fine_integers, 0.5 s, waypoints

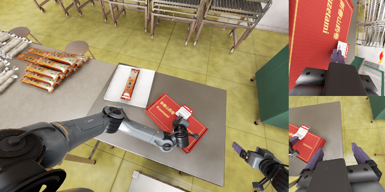R 603 -237 1031, 55 33 -77, 51 -86 0, 94. L 579 81 890, 70 34 -63, 68 -3 73, 3. Base. Head 43 60. Camera 209 46 1669, 37 35 -86, 68 -73 0
60268,-23669,103056,-26982,-7403,-9740,9365,57899,8098,89001,17074,19288,11295,284,0,0,0,7499,10392

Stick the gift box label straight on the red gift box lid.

60221,-23670,103079,-26981,-7403,-9737,9365,54167,8293,89111,17264,19353,11231,19,23,-4,1,7495,10392
